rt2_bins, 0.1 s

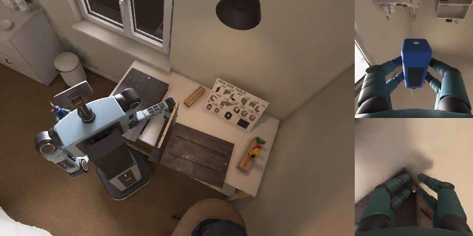R 25 -510 781, -10 0 -100, 0 -100 0, 14, tips 19 -15 131, 19 15 131, -19 15 131, -19 -15 131. L 408 155 952, 93 25 26, -26 97 -2, 34, tips 19 27 131, 19 -23 129, -19 -24 129, -19 27 132. Base. Camera -529 -31 2448, 29 -29 -91, -56 -82 8

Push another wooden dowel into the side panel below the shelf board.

0 128 127 126 128 128 128 221 128 128 128 128 128 128 128 128 128 128 128 128 128 128 128 128 128 128 211 128 128 128 128 128 128 128 128 128 128 128 128 128 128 128
